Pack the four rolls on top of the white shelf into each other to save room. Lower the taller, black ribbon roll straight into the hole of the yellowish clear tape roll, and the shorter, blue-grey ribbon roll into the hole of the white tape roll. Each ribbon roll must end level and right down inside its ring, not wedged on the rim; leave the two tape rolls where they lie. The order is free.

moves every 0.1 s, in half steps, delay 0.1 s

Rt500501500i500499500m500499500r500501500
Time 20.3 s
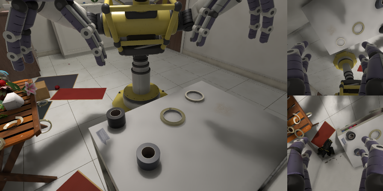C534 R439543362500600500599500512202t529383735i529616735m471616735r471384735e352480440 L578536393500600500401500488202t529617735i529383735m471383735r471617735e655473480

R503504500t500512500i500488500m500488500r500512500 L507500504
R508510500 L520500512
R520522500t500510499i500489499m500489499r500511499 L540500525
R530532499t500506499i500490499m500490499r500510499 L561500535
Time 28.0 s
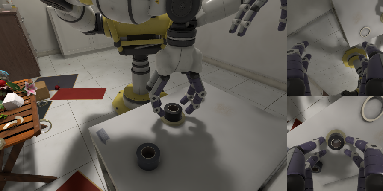C534 R528589363500600500599500512079t530448735i529552734m471552735r471448735e423497418 L630536424500600500401500488202t529617735i529383735m471383735r471617735e691489518

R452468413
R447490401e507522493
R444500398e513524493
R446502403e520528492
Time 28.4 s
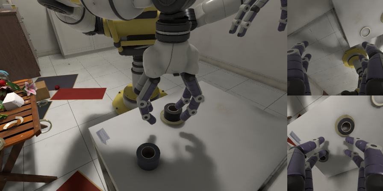C534 R519585346501600501599499513079t530447734i529552734m471552735r471447735e424501416 L630536424500600500401500488202t529617735i529383735m471383735r471617735e691489518

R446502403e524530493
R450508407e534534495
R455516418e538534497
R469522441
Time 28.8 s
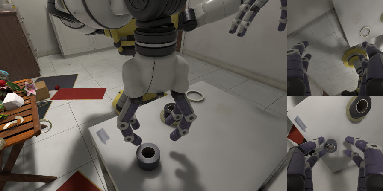C534 R508586326502600503599498513079t530447734i529552734m471552735r471447735e430509415 L630536424500600500401500488202t529617735i529383735m471383735r471617735e691489518

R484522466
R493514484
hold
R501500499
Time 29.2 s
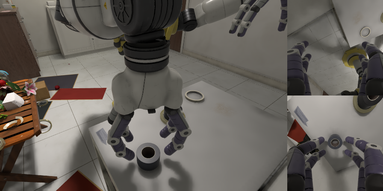C534 R504589319501600501599499512079t530447734i529552734m471552735r471447735e435514414 L630536424500600500401500488202t529617735i529383735m471383735r471617735e691489518

hold
hold
hold
R500502500
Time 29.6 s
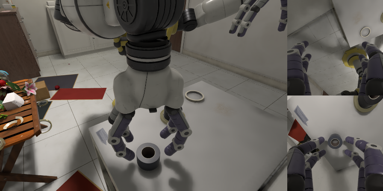C534 R504589319500600500599500512079t530447734i529552734m471552735r471447735e435514414 L630536424500600500401500488202t529617735i529383735m471383735r471617735e691489518

R500516500
R500534500t500505500i500496501m500495500r500505500
R500544500
R500544500t500510500i500490500m500490500r500510500
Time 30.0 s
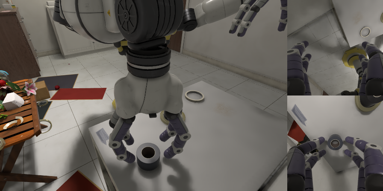C534 R504594319500600500599500512075t530450735i529551735m471550735r471449735e434515414 L630536424500600500401500488202t529617735i529383735m471383735r471617735e691489518

R500536500t500512500i500488500m500488500r500512500
R499528499t500512500i500487500m500488500r500512500
R500514500t500511500i500488500m500488500r500512500
Rt500502499i500497499m500496499r500503499
